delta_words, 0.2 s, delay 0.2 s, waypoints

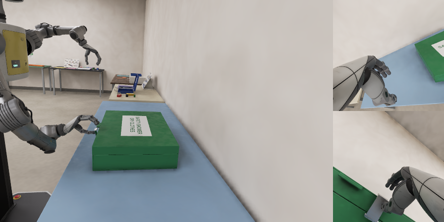R -369 409 1035, 92 35 17, 34 -94 7, 44, tips 14 21 134, 25 81 136, 6 82 135, -11 82 131. L -574 94 1592, 0 100 0, -86 0 -50, 59, tips 12 -13 134, 25 -88 135, 7 -89 135, -11 -89 131. Base. Camera 557, 2 26 96, 100 -8 0

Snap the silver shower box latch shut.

R right 3 up 3 away 1 close 1t500500501i500500500m500500500r500500500 L right 0 close 1t501499500i500501500m500500500r500501500 B500500500
